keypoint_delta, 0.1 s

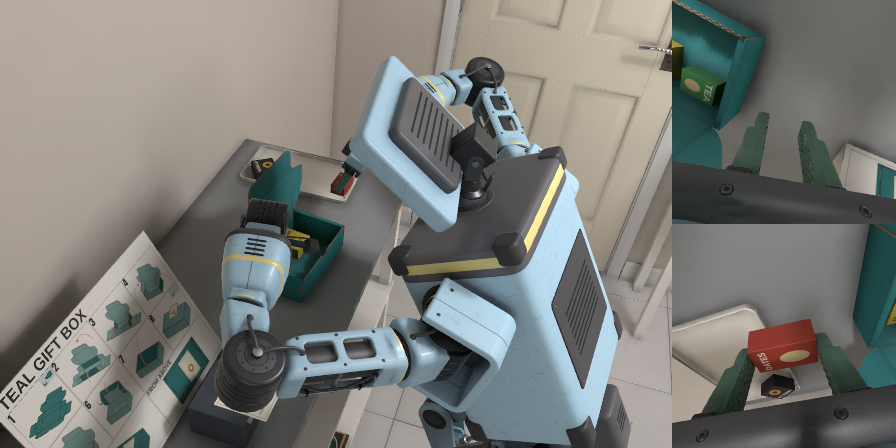R 75 1004 1394, -38 91 17, -40 1 -92, 59. L -88 994 1019, -3 97 24, -23 23 -95, 30. Base. Camera 1975, 3 63 77, 100 -5 0

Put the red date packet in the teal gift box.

R483499450501502496504502504 L500500500 B500500500
